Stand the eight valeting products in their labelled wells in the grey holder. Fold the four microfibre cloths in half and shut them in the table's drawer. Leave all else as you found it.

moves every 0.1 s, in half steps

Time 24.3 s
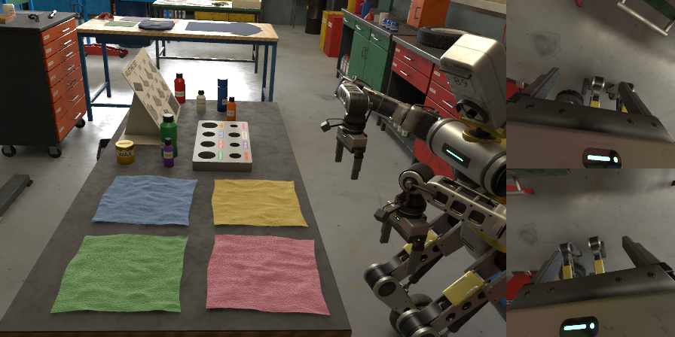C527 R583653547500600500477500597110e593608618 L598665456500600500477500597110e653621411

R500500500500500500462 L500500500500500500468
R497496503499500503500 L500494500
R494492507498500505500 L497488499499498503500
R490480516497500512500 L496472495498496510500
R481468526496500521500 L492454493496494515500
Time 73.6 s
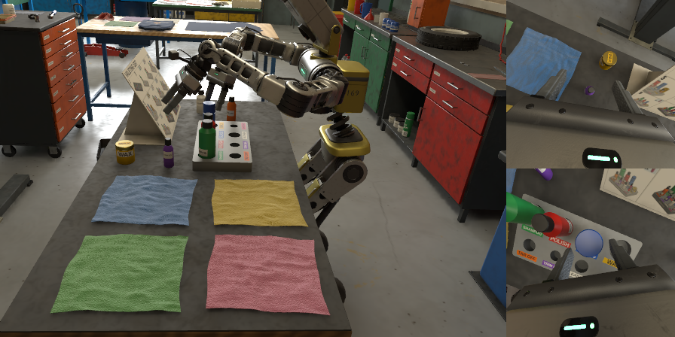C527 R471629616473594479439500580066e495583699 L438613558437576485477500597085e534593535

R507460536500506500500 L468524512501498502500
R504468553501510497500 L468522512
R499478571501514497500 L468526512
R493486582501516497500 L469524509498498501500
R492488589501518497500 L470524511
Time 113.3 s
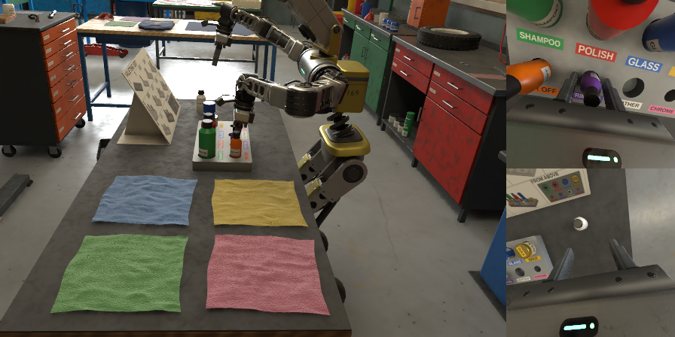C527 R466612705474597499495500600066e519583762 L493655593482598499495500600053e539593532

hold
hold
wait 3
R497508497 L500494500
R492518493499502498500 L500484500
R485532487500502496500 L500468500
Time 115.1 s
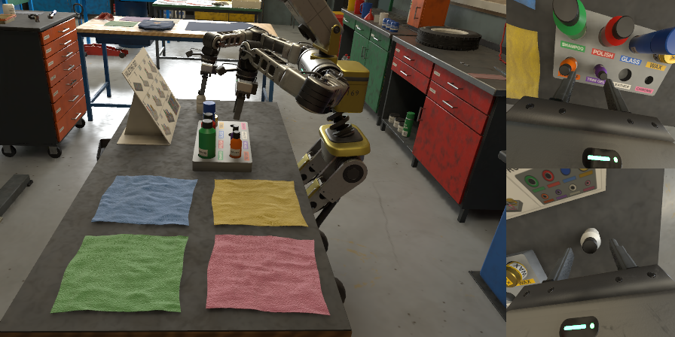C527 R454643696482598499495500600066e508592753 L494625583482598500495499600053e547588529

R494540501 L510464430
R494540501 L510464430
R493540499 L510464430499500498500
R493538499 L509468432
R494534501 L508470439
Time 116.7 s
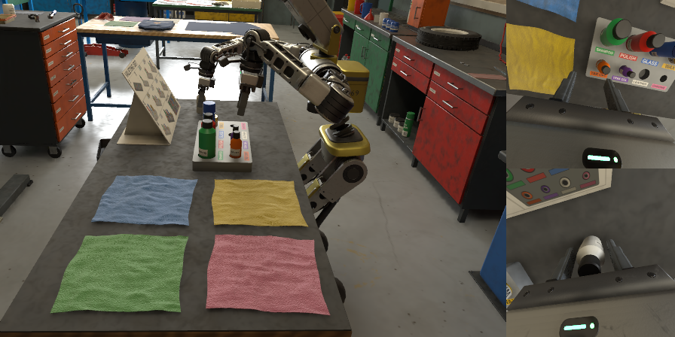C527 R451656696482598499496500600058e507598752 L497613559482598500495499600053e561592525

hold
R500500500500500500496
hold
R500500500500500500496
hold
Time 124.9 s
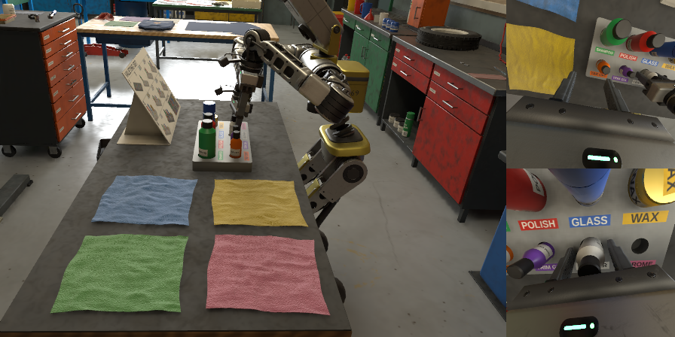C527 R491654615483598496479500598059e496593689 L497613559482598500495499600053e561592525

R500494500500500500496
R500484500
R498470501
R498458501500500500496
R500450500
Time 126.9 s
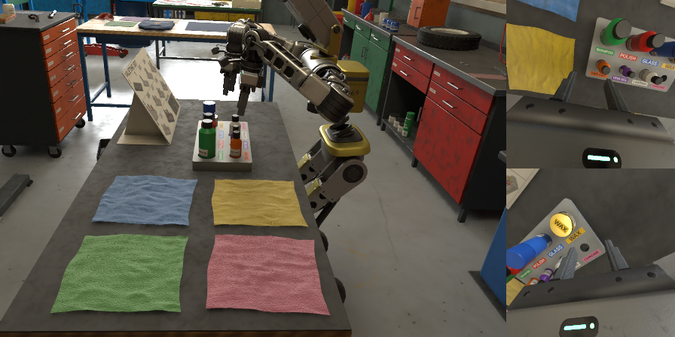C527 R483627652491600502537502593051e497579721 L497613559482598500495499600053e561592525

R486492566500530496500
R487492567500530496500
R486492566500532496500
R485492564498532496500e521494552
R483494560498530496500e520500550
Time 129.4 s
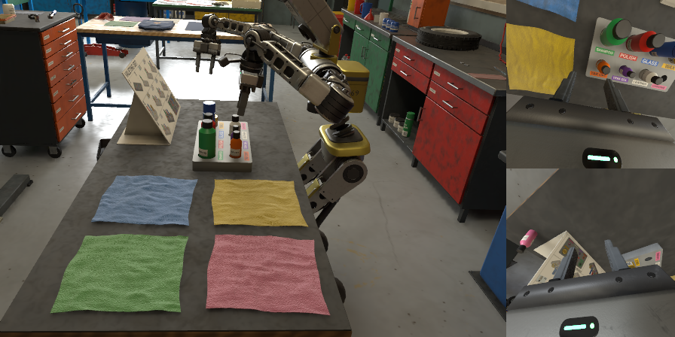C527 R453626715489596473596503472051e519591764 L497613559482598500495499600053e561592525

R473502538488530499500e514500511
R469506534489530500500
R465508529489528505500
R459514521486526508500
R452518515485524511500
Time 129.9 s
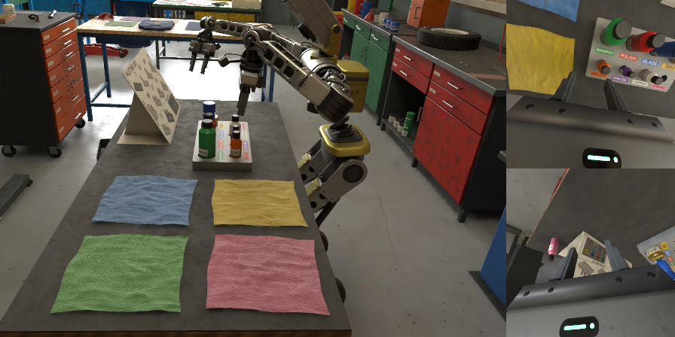C527 R443629723478591466585501448051e521592766 L497613559482598500495499600053e561592525

R448522510484524514500
R448524506485524516500
R449522508485524516500
R446520507485524516500
R446522507483524516500
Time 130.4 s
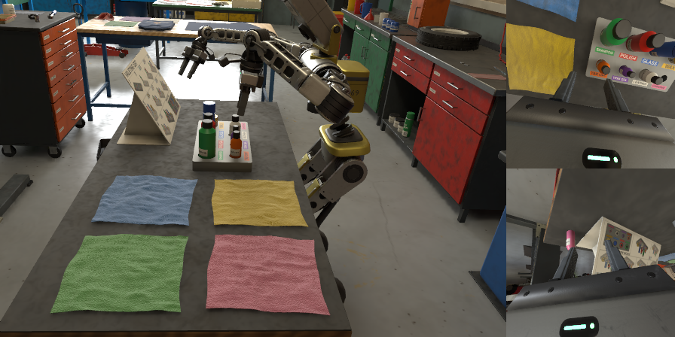C527 R429635725458582461571503430051e521597767 L497613559482598500495499600053e561592525

R446522507483522516500
R448522510485524516500
R449522508485524516500
R451520509485522516500
R455518507487520515500
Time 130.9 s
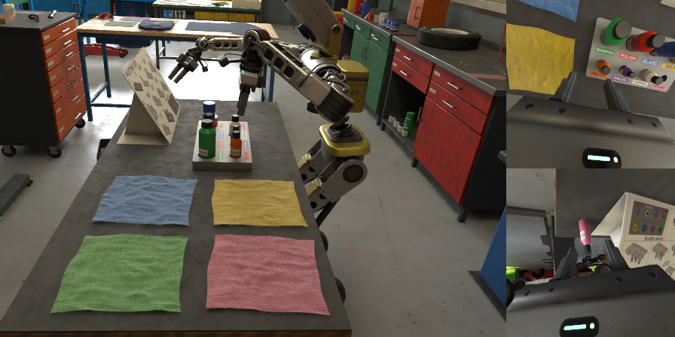C527 R415641727438568461554501416051e519603765 L497613559482598500495499600053e561592525

R468512506492514510500
R482508504494508505500
R492502501
hold
hold
R500500500
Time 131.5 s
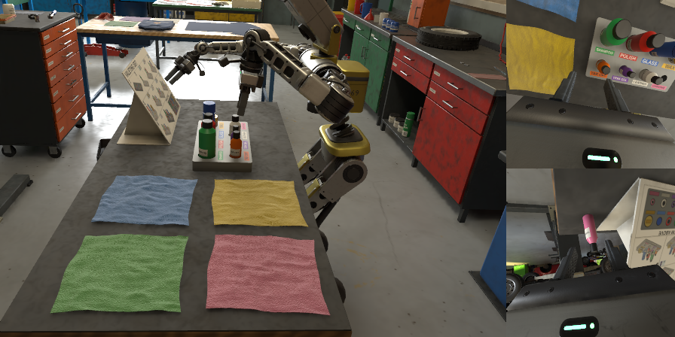C527 R411642728434564462550499413051e518605764 L497613559482598500495499600053e561592525

hold
R497502499
R494506496
R490510492
R484514490
R479518488501502502500
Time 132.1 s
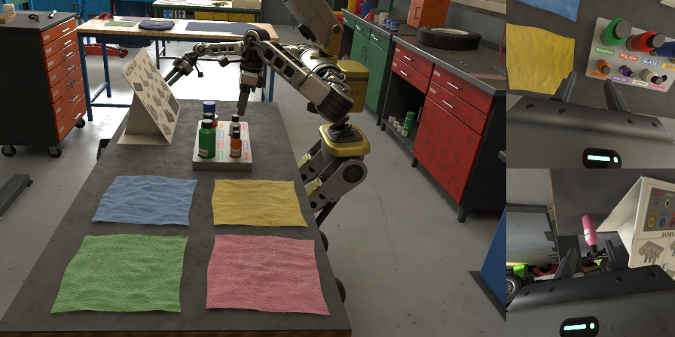C527 R409644726434565462550499413051e516606762 L497613559482598500495499600053e561592525

R478520486
R479520488
R477518488
R476518487
R478520486
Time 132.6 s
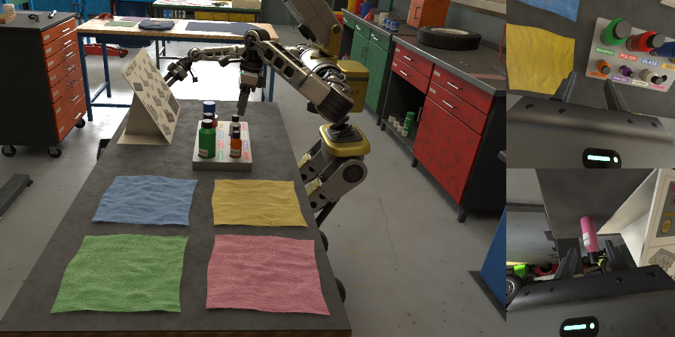C527 R403649723433564462549500413051e510609756 L497613559482598500495499600053e561592525

R478520486
R478518486
R479518488
R482516489
R488512492
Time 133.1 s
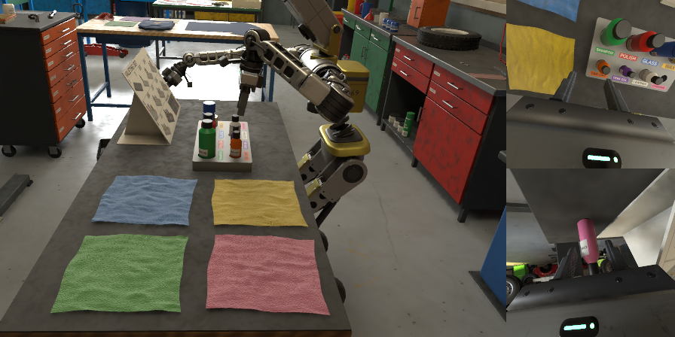C527 R398654719433564462549500413051e505612749 L497613559482598500495499600053e561592525

R491506495
hold
hold
hold
R500500500500500500496
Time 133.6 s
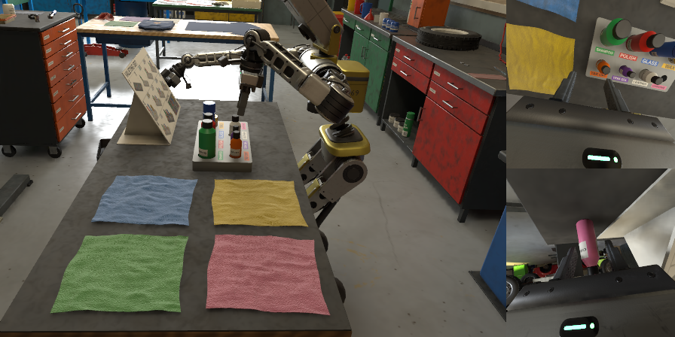C527 R396655718433564462549500413051e504612747 L497613559482598500495499600053e561592525

hold
R500500500500500500496
R500500500500500500496
R500500500500500500496
R500500500500500500496
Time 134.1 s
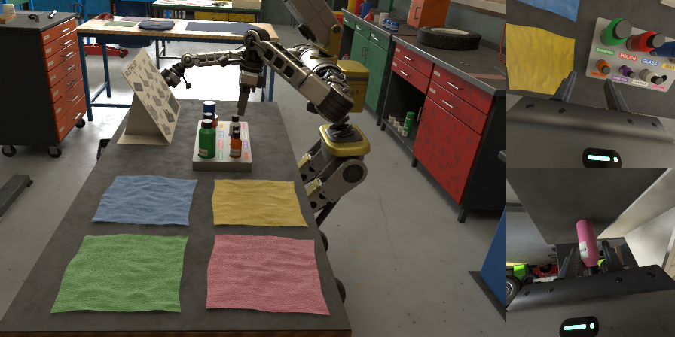C527 R396655718433564462549500413039e504612747 L497613559482598500495499600053e561592525

R500500500500500500496
R500500500500500500496
R500500500500500500496
R500500500500500500496
R500500500500500500496
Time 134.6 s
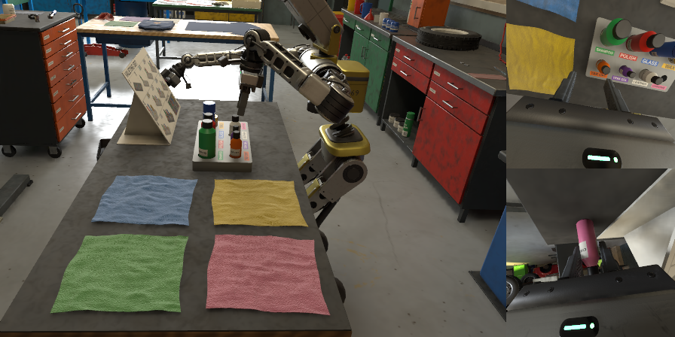C527 R396655718433564462549500413029e504612747 L497613559482598500495499600053e561592525

R500500500500500500496
R500500500500500500496
R500500500500500500496
hold
R500500500500500500496
hold
R500500500500500500505
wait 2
R502496499
R503492501
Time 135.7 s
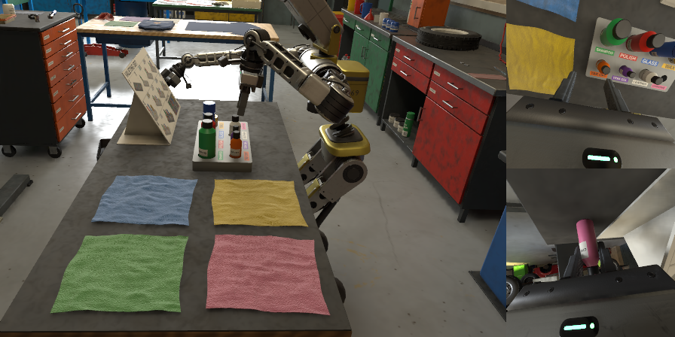C527 R396655718433564462549500413027e504612747 L497613559482598500495499600053e561592525

R506482504
R510476507
R518470510
R524468513
R533464520e532472542
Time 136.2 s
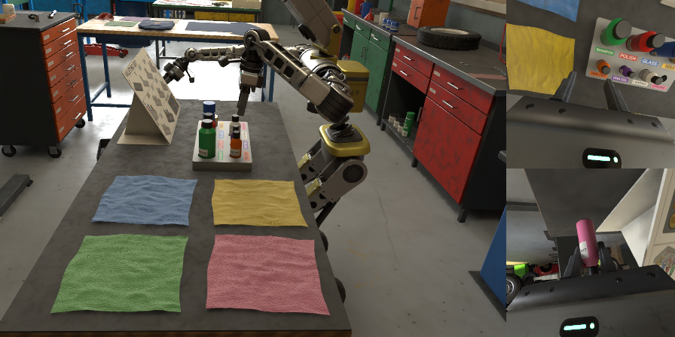C527 R401648721433564462549500413027e508609753 L497613559482598500495499600053e561592525

R541464523
R545464526
R544466524
R547464521
R548466514
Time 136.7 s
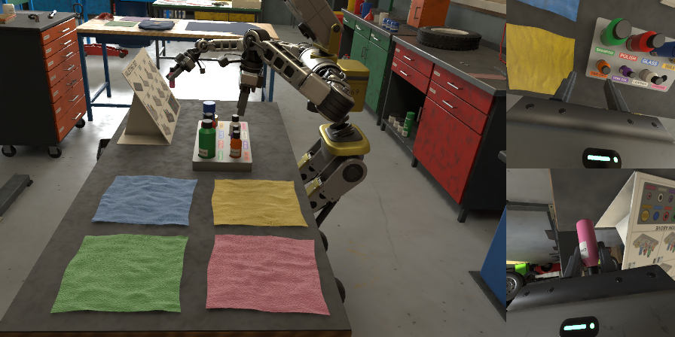C527 R413638727433564462549500413027e518603765 L497613559482598500495499600053e561592524

R553472496500498500500
R557480476500496500500
R563486459500496500500
R566488451
R566490446500496500500
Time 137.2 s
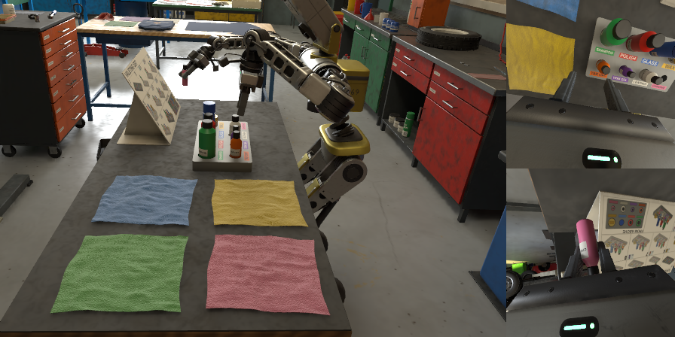C527 R429633718434564461551500414027e529600772 L497613559482598500495499600053e561592524

R568490445
R568490445499496498500
R567490444499496498500
R565490444500496500500
R565490444500496500500
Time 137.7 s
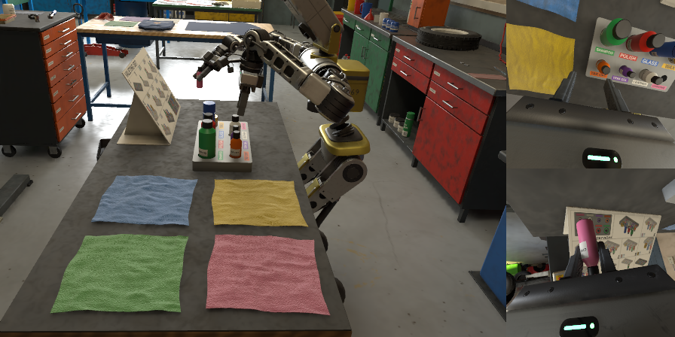C527 R448630703435564459554500416027e535599776 L497613559482598500495499600053e561591524

R562494443500496500500
R557496437500496500500e490492493
R550500431e476488487
R546504427500496500500 L500500500e501494502
R543508426499496498500
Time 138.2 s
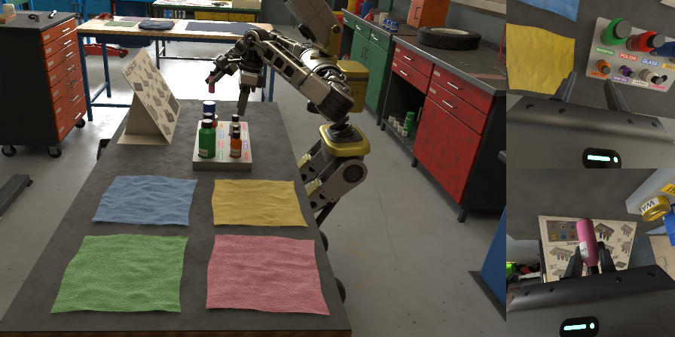C527 R461630687436564457556501417027e531597774 L497613559483598500495499600053e561592525

R541510425
R540508423500498500500
R541508425500496500500
R542508424
R542508424500496500500e439492438
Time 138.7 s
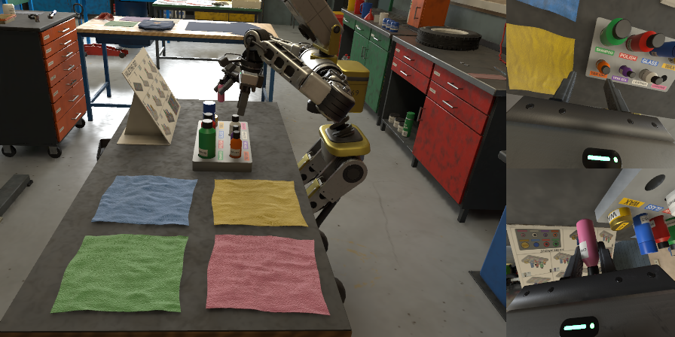C527 R473632664438564455558500419027e516597762 L497613559482598500495499600053e561591525

R541508425e440492435
R541508425500498500500e440498426
R541508425500498500500e443500418
R540508427500496500500e452500414
R535510436e463500418
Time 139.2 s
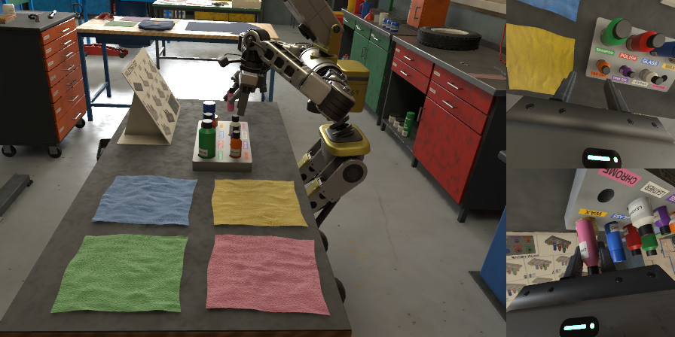C527 R484635644439564454561500420027e501596742 L497613559482598500495499600053e561591525

R529514447
R518518466
R510522482
R503526492
R502528495
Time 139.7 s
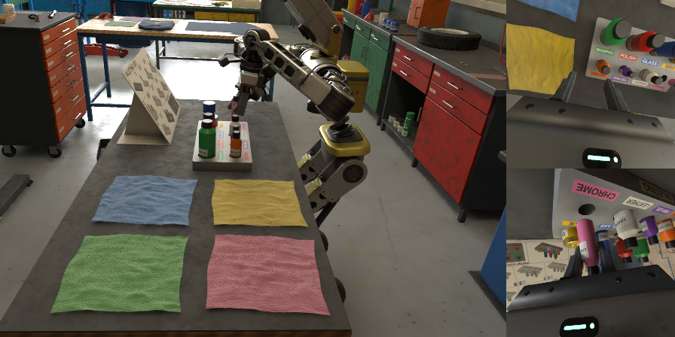C527 R488641637439564454561500420027e496599730 L497613559482598500495499600053e561591525

R501526497
R499522498
R499516498
R500510500
R500504500
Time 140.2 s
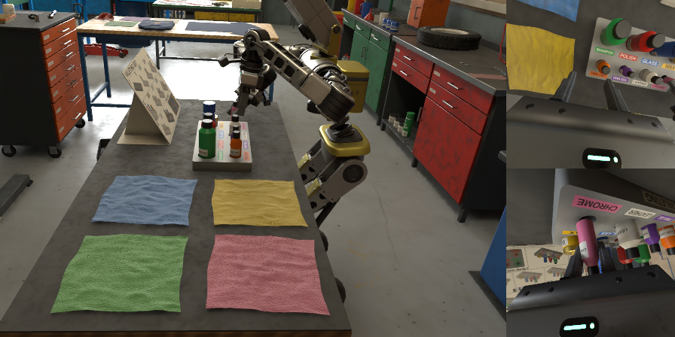C527 R487645637439564454561500421027e496603730 L497613559482598500495499600053e561591525

hold
hold
R501500497
R500500496
R499500494
R500498491
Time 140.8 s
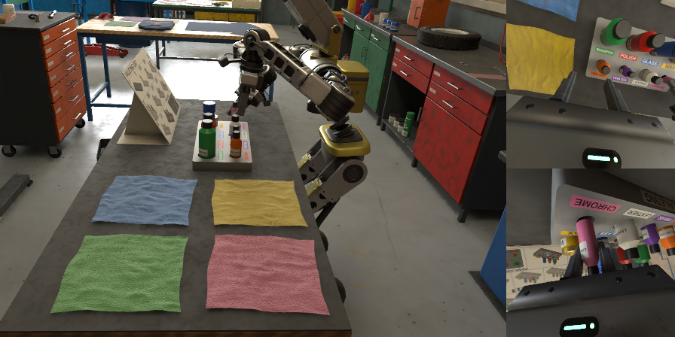C527 R487645636439564454561500421027e495604729 L497613559482598500495499600053e561591525

R501498493
R500500496
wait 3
R500500500
R499502498
R499506498
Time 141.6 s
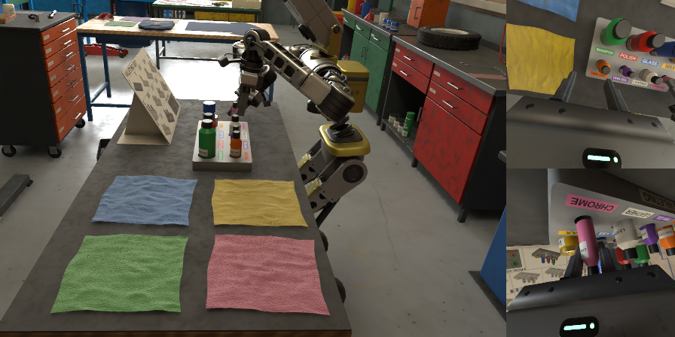C527 R487645635439564454561500421027e495604727 L497613559482598500495499600053e561591525

R500508500e499498503
R500510500
R500510500
R500508500
R500506500
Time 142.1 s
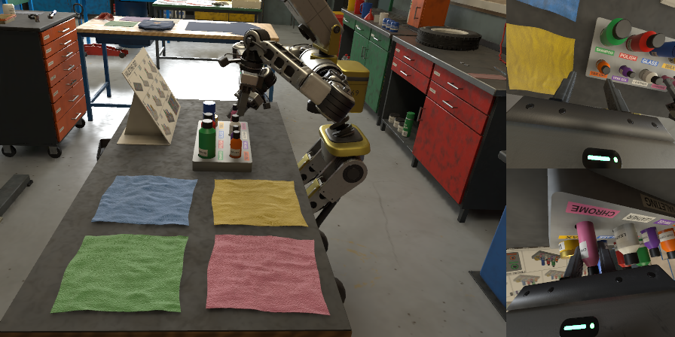C527 R487648635439564454561500421027e495605727 L497613559482598500495499600053e561591525

hold
hold
hold
R500502500
R500506500
R500510500
